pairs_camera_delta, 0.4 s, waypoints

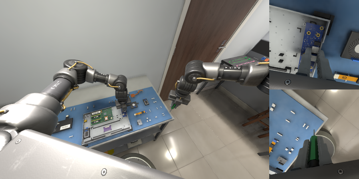R 265 111 608, 0 67 74, 92 29 -26, 16. L -83 166 732, 0 67 74, 95 -23 21, 13. Base. Head 14 48. Camera 693, 0 -67 -74

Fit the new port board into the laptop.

R: position x=-1 y=+0 z=+0 rotation rx=-0.1 ry=-0.2 rz=-0.2 grip=-15 | L: position x=+0 y=+3 z=+3 rotation rx=+0.0 ry=+0.3 rz=+0.4 grip=-3 | base forward=+0 left=+0 turn_left=+0.1 | head pan=-0.1 tilt=+0.0
